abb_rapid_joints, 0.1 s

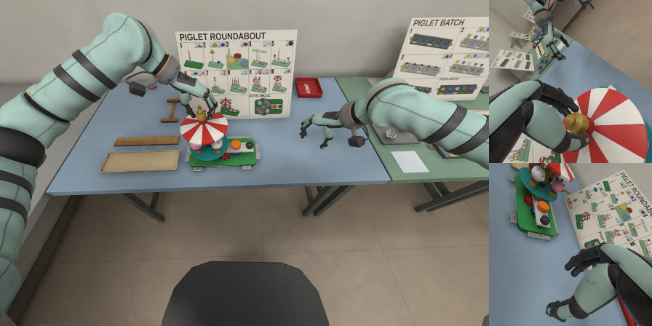R joints 61 72 -48 114 96 -65 26, 514 -196 122, 0 0 -100, 70 71 0, 51, tips 13 8 105, 20 71 105, 5 71 106. L joints 75 54 -43 90 129 -92 -10, 544 128 188, 0 1 -100, -10 100 1, 30, tips 12 -17 104, 20 -60 105, 5 -60 105. Torso joints 193. Base. Head 1 46. Camera 170 2 519, 54 1 -84, 2 -100 0
T_ROB_R: MoveAbsJ [60.7,72.4,-47.8,113.7,95.9,-64.9,26.5], vmax, fine, tool0;
T_ROB_R: g_MoveTo 50.5;
T_ROB_R: Set_thumb [12.9,7.9,104.6];
T_ROB_R: Set_index [20.3,70.7,105.3];
T_ROB_R: Set_middle [5.4,71.2,105.7];
T_ROB_L: MoveAbsJ [74.9,53.7,-43.5,89.6,128.9,-92.1,-9.6], vmax, fine, tool0;
T_ROB_L: g_MoveTo 30.2;
T_ROB_L: Set_thumb [11.6,-17.5,104.2];
T_ROB_L: Set_index [19.8,-60.4,105.1];
T_ROB_L: Set_middle [5.4,-60.1,105.1];
Set_torso [193.1];
Set_base [0.0,0.0,0.0];
Set_head [1.0,46.0];

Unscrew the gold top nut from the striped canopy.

T_ROB_R: MoveAbsJ [60.7,72.5,-47.8,113.7,96.0,-64.9,26.5], vmax, fine, tool0;
T_ROB_R: g_MoveTo 50.4;
T_ROB_R: Set_thumb [12.3,7.6,104.6];
T_ROB_R: Set_index [20.3,70.3,105.3];
T_ROB_R: Set_middle [5.3,71.4,105.7];
T_ROB_L: MoveAbsJ [79.9,47.2,-45.6,75.8,146.1,-111.0,-27.8], vmax, fine, tool0;
T_ROB_L: Set_thumb [12.7,-17.4,104.2];
T_ROB_L: Set_index [19.8,-60.3,105.1];
T_ROB_L: Set_middle [5.2,-60.8,105.0];
Set_base [0.1,-0.1,0.0];
